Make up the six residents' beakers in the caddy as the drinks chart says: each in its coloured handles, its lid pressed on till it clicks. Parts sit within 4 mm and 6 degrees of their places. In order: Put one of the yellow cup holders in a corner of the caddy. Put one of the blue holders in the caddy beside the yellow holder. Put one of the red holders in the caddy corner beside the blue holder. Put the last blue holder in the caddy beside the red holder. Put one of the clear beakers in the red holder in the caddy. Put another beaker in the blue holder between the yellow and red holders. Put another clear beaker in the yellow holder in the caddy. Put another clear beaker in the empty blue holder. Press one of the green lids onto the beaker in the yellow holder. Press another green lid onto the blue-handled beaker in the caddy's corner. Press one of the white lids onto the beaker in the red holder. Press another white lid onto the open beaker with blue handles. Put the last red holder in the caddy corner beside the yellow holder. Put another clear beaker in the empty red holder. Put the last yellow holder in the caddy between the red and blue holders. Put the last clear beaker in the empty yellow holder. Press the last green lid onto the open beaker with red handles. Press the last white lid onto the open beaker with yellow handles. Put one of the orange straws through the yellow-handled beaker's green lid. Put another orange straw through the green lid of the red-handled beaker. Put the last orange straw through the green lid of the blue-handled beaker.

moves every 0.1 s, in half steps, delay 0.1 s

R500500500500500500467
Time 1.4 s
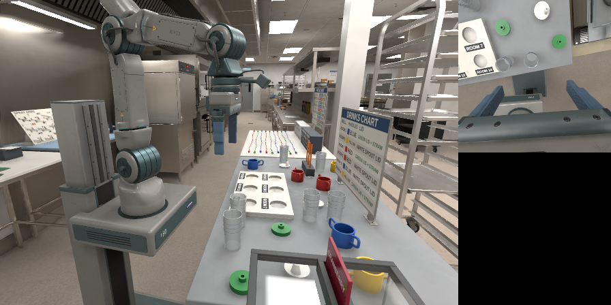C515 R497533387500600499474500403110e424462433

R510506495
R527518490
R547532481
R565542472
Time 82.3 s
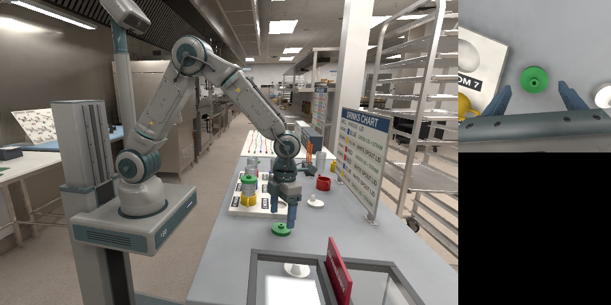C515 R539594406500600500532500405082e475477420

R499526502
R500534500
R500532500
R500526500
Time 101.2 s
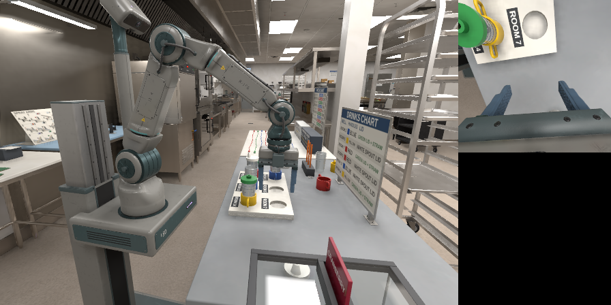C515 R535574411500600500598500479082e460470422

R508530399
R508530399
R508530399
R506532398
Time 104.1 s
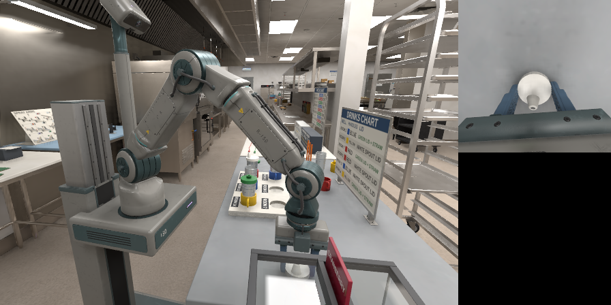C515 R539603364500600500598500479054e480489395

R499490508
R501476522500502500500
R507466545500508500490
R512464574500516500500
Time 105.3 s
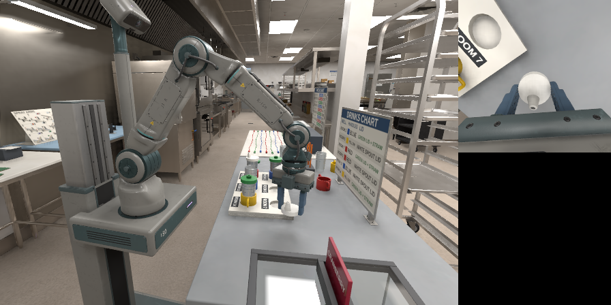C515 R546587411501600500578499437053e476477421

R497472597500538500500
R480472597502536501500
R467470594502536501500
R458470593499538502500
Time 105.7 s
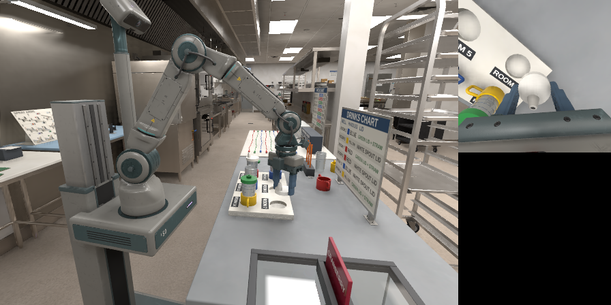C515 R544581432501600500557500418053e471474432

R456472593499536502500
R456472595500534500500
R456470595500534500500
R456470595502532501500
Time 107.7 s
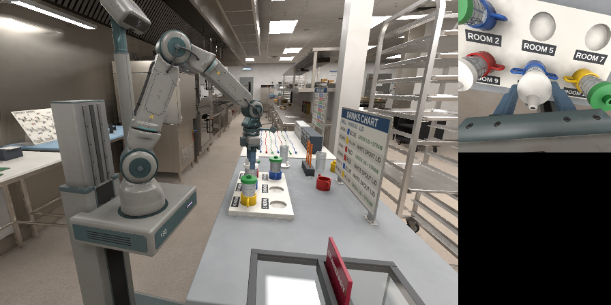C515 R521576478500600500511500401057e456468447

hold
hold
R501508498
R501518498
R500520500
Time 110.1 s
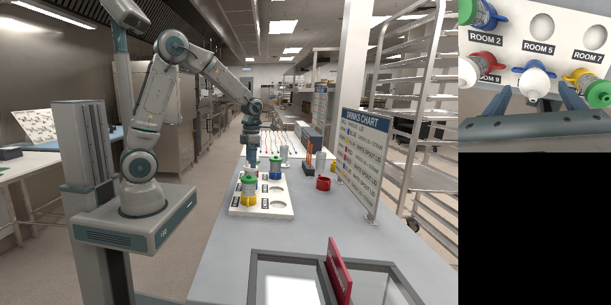C515 R521571478501600500511500401082e453467446

R500422500
R500436500
R500454500
R502478501
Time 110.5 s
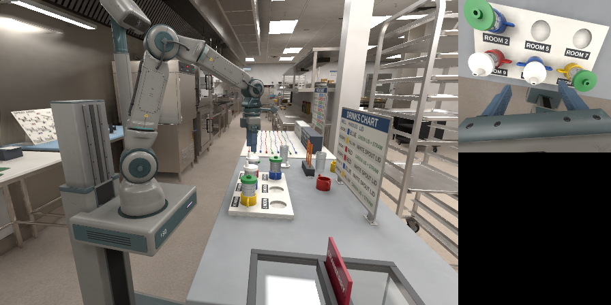C515 R521555478501600500511500401082e447465443

R502492501
hold
hold
B500500501
B499500506
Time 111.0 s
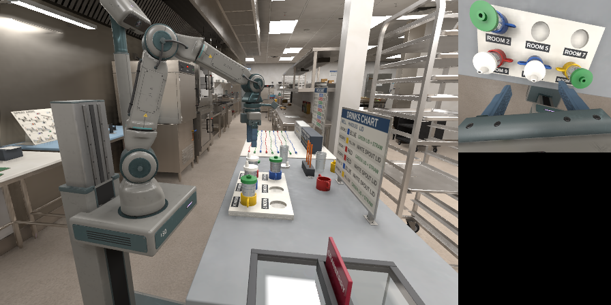C515 R522552478501600500511500401082e446465443

B499500514
B498500523
R499500502 B497500530
B496500536
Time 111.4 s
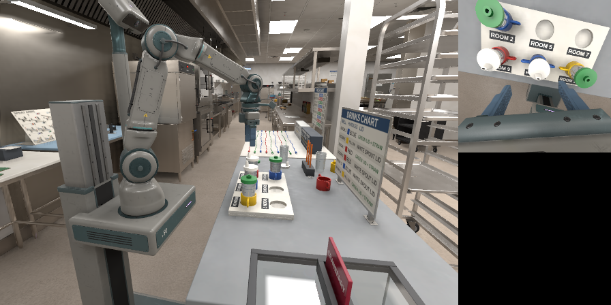C515 R520552482500600500514500401082e446465444

R497500501500498500500 B496500542
B496500549
B495500555
B494500560
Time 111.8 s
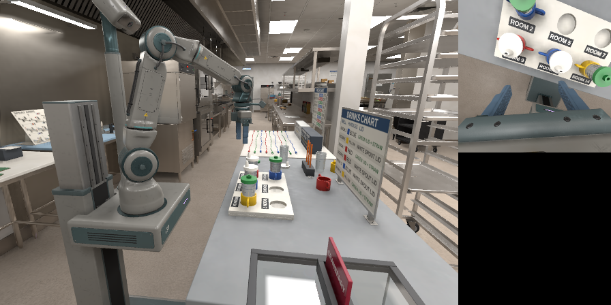C515 R510552498500600500529500404082e442465450

B494500565
R500500500 B493500570
B493499574
R497500501 B493499578
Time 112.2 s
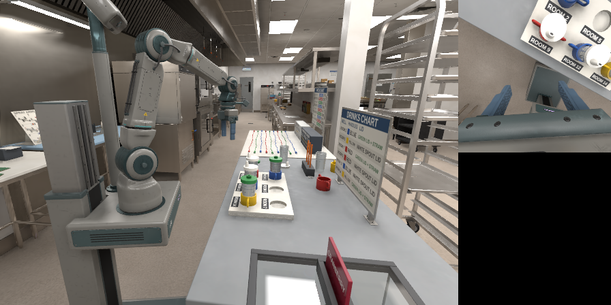C515 R495552515500600500545500411082e437465455

B492499581
B492499582
B492499584
B492499585
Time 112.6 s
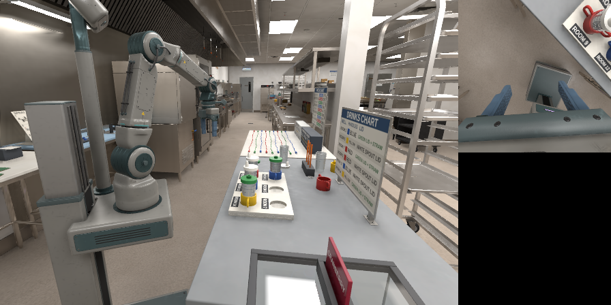C515 R467552535500600500567500426082e426465463

B492499585
B492499584
B492499582
B492499580
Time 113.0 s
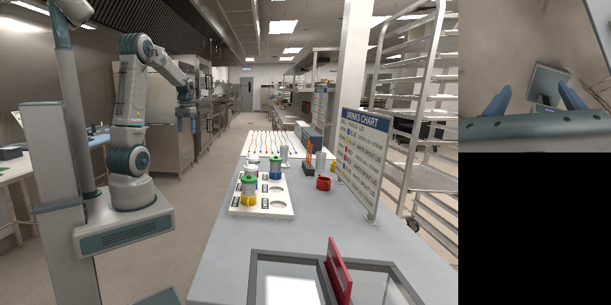C515 R441552546500600500582500443082e418465466

B493499577
B493499574
B493499570
B494499566
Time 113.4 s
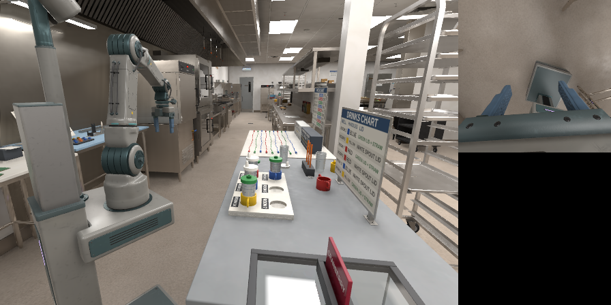C515 R411552551500600500593500464082e408465468

B494499561
R502500501 B495499555
B495500548
B496500542
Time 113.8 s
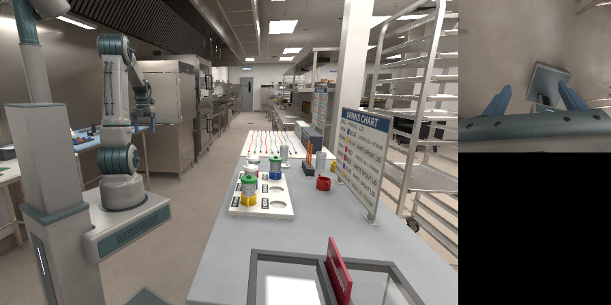C515 R387552549500600500598500482082e399465467

R502500501 B497500536
B498500530
R502500501 B498500523
B498500515
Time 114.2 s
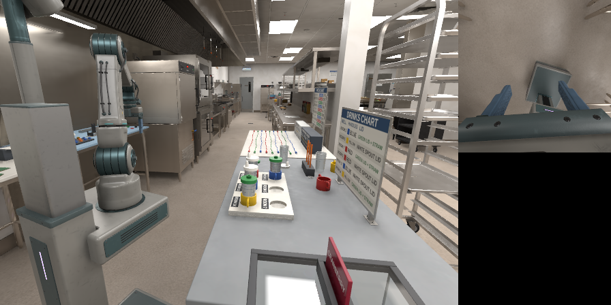C515 R372552546500600500600500494082e394465466

R503500499 B499500508
B503500503
R502500501 B511500502
R501500503 B521500505
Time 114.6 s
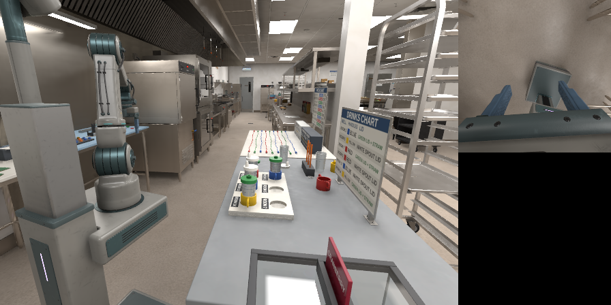C515 R370552546500600501600500496082e394465468

B531500509
B540500513
B548500515
B555501517
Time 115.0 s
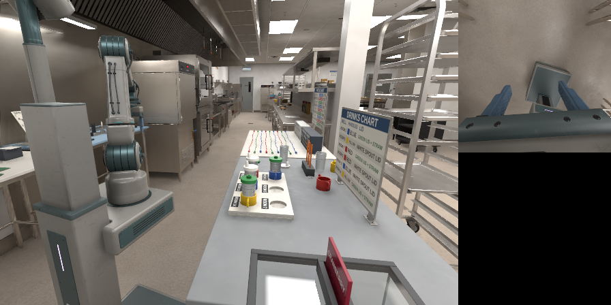C515 R373552559500600501600500499082e399465483

B560501518
B564501518
B567501518
B568501519
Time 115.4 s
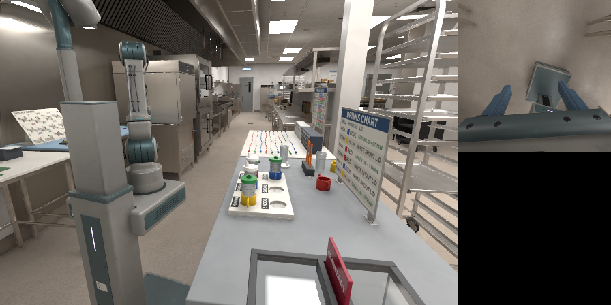C515 R376552583500600501600500504082e407465509

B567501518
B565501518
B561501517
B555501515
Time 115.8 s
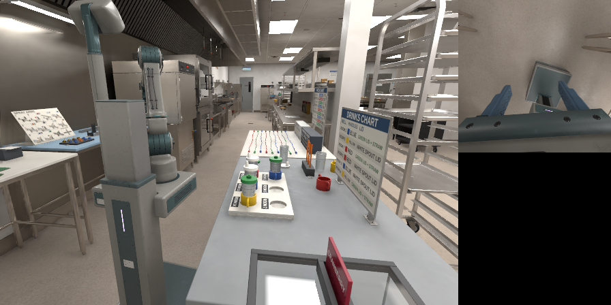C515 R379552606500600500600500509082e412465529

B548501513
B540501511
B531501508
B522501504
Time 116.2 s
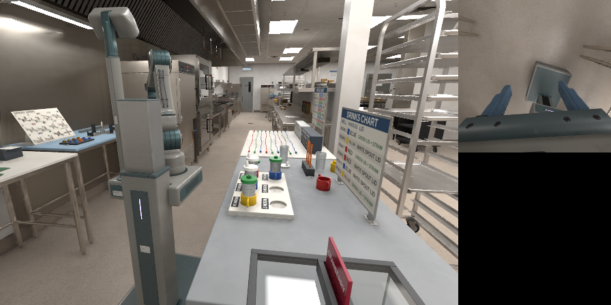C515 R380552625500600500599500513082e416465550

B512500501
B504500497
B500500492
B501500485
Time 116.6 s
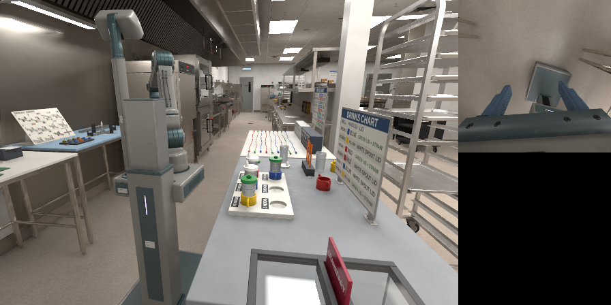C515 R380552630500600500599500514082e417465556

B503500477
B505500470
R502500501500502500500 B506500463
B506500457
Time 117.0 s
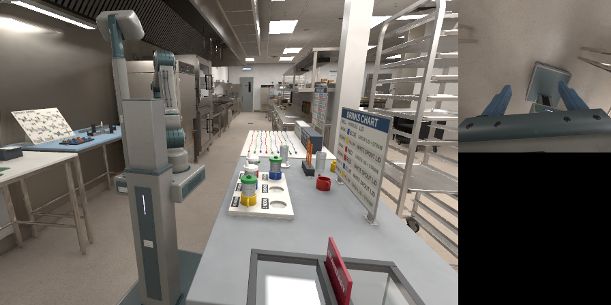C515 R389552635500600501600500506082e421465558

R502500501 B507500451
B508500446
B509500441
R502500501 B510500435
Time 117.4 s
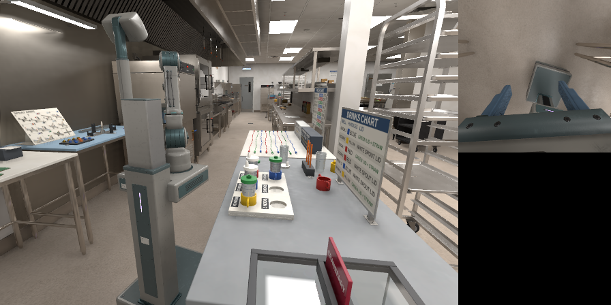C515 R405552641500600501600500492082e426465561

B511500430
B511500426
B511499422
B512499419
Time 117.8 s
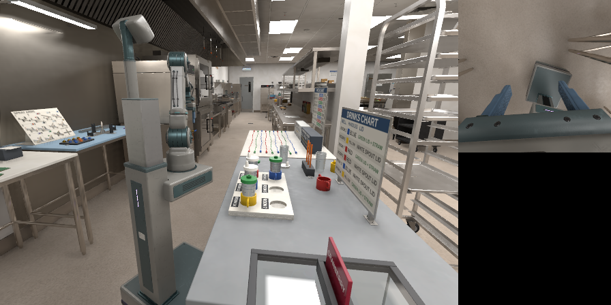C515 R432552647500600500596500472082e436465564

B513499417
B513499416
B513499415
R501498498 B513499415
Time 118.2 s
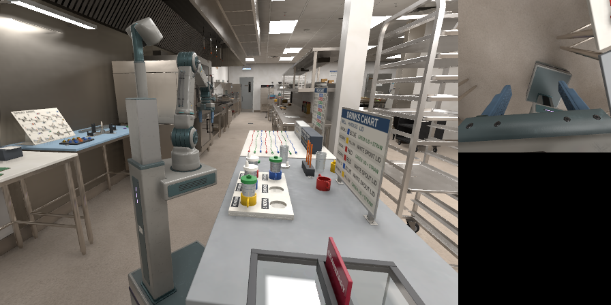C515 R465552646500600500586500450082e448465564

B513499415
B512499415
B512499417
B512499420
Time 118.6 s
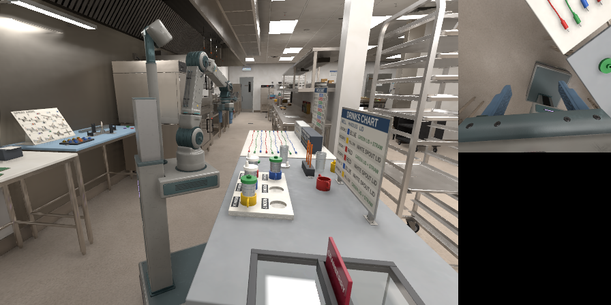C515 R497552637500600500571500429082e461465562

B512499424
B511499427
B511499431
B510499436
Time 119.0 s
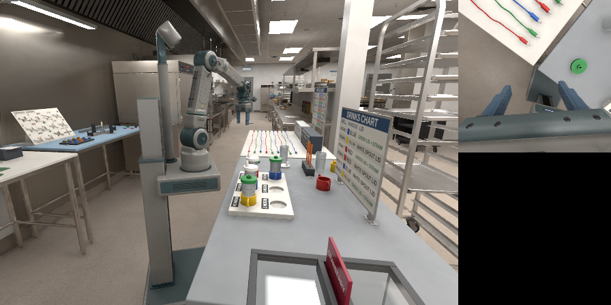C515 R527552619500600500550500414082e473465556

B509499442
B508499448
R497500501 B507499454
B506500460
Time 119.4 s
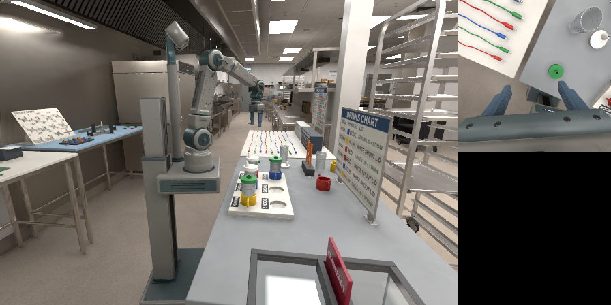C515 R542552605500600500536500407082e479465552

B505500467
B504500473
B503500480
B502500487
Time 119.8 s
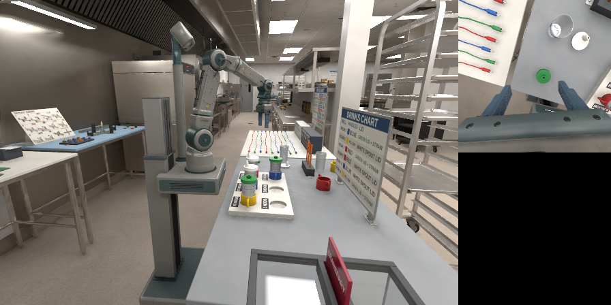C515 R551552594500600500526500403082e483465547

R499500502
hold
hold
hold
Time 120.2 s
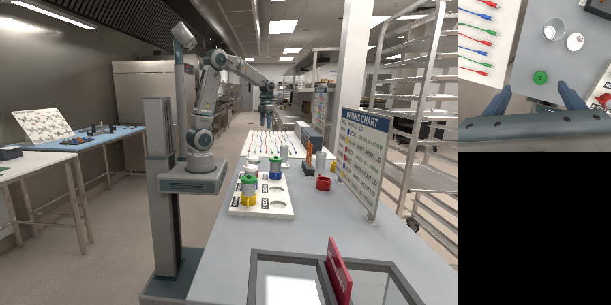C515 R553552592500600500524500403082e483465547

hold
R509504482500506500495
R518508460500512500500
R530512434500520500500
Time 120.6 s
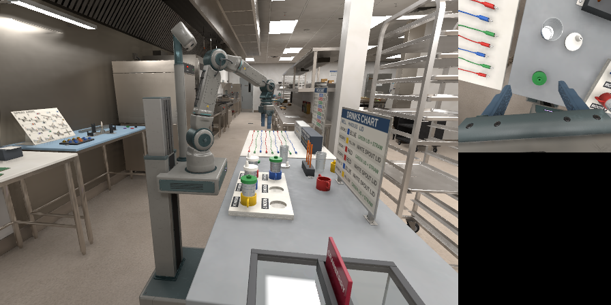C515 R554553589500600500520500402077e483465546

R538514418500528500500
R543516409500534500500
R544518405500538500500
R543520403500542500500
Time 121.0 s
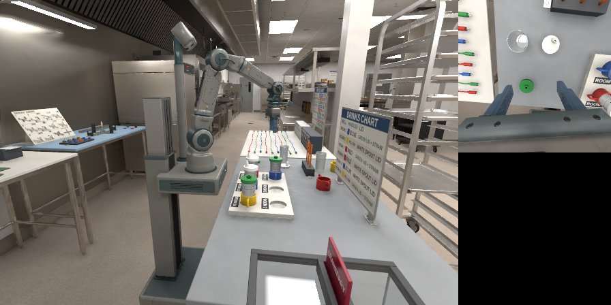C515 R562556572500600500499500400077e485465544

R542520405498544499500
R544518405498546499500
R544518407500546500500
R544518405500548500500
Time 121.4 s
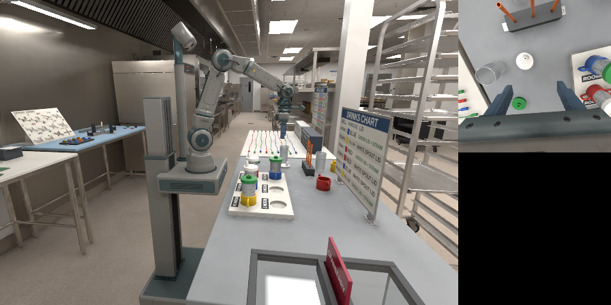C515 R572560551500600500466500406077e491466542

R542518405498548499500
R544518407498548499500
R544518405500548500500
R544520405500548500500
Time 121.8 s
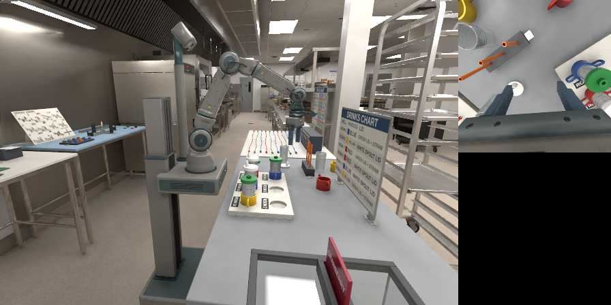C515 R581564531500600500434500424077e501470540

R542522407500548500500
R541526408500546500500
R541532408498542499500
R540542412499540497500
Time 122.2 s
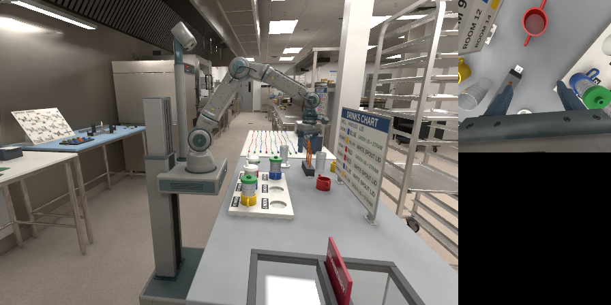C515 R592570508499600500410499456077e516478534

R538548416499538497500
R537552420500534500500
R532552427500530500500
R523548447498520499500
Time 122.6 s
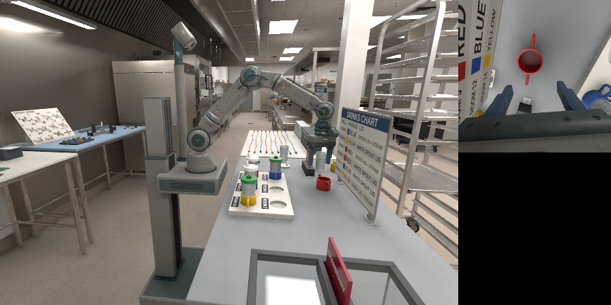C515 R600581490499600500402499481077e529489527

R516540467499510497500
R507522486
hold
R499500502500500500500
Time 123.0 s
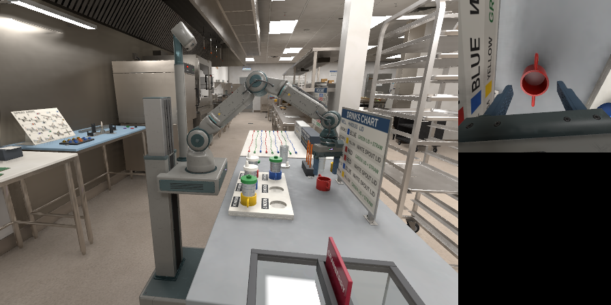C515 R602587486500600500401500485077e532493525

hold
hold
R499512502
R498528506
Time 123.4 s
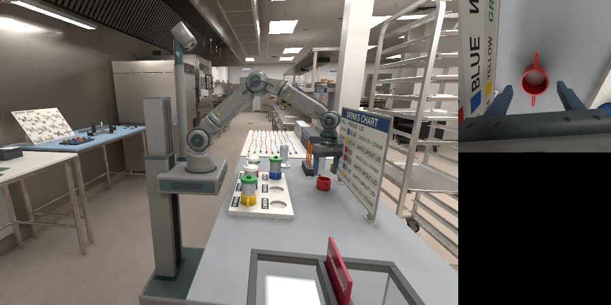C515 R602587486500600500401500485077e532493525

R500540506
R501540503
R500534500
R498528499
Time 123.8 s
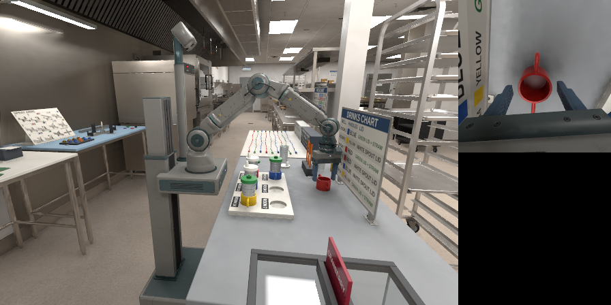C515 R602595487500600500401500485077e535495525

R498518499
R500508500
hold
R500500500
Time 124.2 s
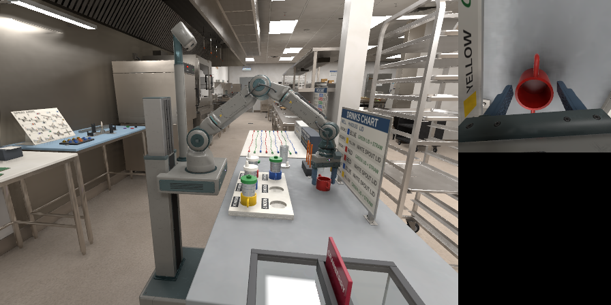C515 R602598487500600500401500485077e536497524

hold
hold
R500500500500500500477
hold
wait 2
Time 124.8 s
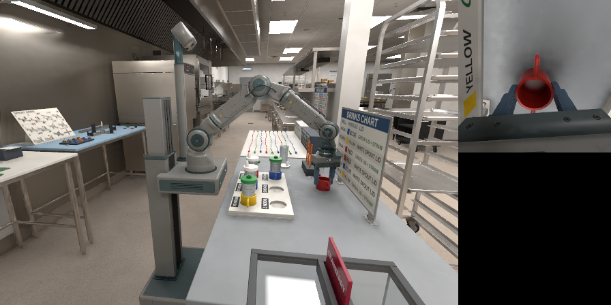C515 R602598487500600500401500485057e536497524

R499498497
R489486490500500500497
R473472480
R450470461500502500500
R430478446500506500500
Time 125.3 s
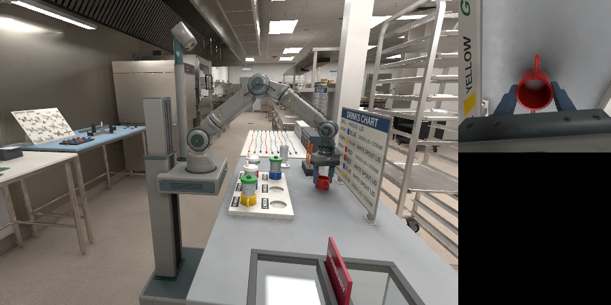C515 R598595484500600500401500485057e532492523

R420484438500506500500
R418484437500506500500
R418484437500506500500
R416486436500508500500
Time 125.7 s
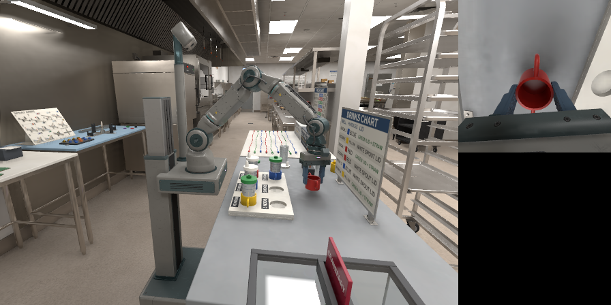C515 R583592472500600500401500489057e525487519

R416486436499508502500
R417486435499508502500e471484479
R417486435502506501500
R416486436500506500500
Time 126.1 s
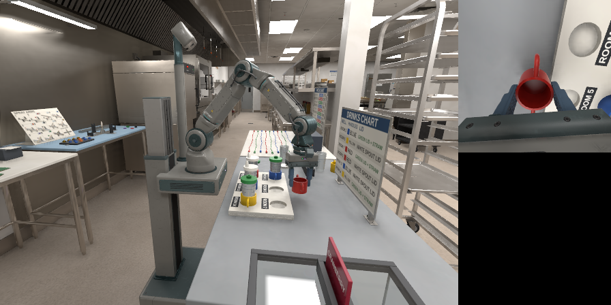C515 R565589458500600500400500495057e517482513

R418488437500506500500
R425494444500506500500
R445510457
R467522473
